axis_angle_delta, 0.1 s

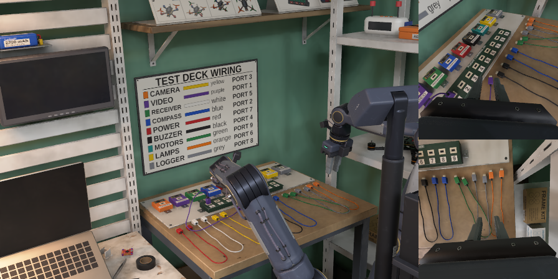R 424 -260 130, 21 0 -98, 0 -100 0, 27. L 561 69 80, 46 -56 -69, -86 -47 -19, 26. Base. Camera -767 988 821, 81 -49 -32, -53 -84 -5

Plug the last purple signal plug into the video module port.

right position: 0.0 0.0 0.0
left position: 0.0 0.0 -1.1; rotation: -0.56 0.71 0.43 11.4
base: 0.0 0.0 0.0
